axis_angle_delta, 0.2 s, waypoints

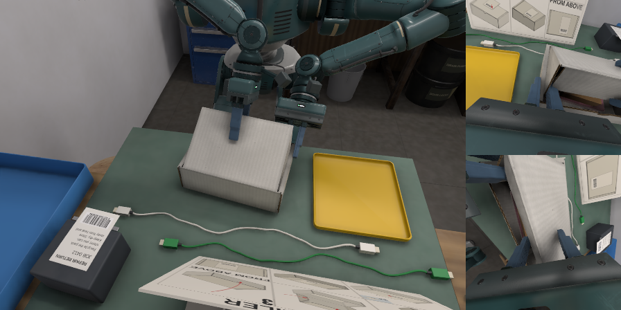R 501 -6 118, 49 -7 -87, 86 -13 50, 56. L 508 120 78, 83 -12 -54, -15 -99 -1, 12. Base. Camera 994 70 585, -66 -12 -74, -17 99 -1

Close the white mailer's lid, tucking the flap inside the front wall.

right position: 0.3 -0.1 0.1; gripper: 5.1
left position: 0.0 0.1 0.0; rotation: -0.77 -0.17 0.62 0.6; gripper: 0.9
